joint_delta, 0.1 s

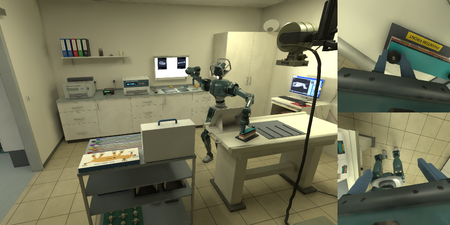R joints 143 42 -102 112 -45 98 -111, 319 -149 429, 0 0 -100, 0 -100 0, 110. L joints 80 67 -93 49 96 -79 -105, 458 620 99, 0 -1 -100, -100 -7 0, 29. Torso joints 465. Base. Camera 2025 1414 876, -58 -74 -34, -78 62 -1

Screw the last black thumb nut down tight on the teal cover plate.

L486500524498489496206498 B500500500
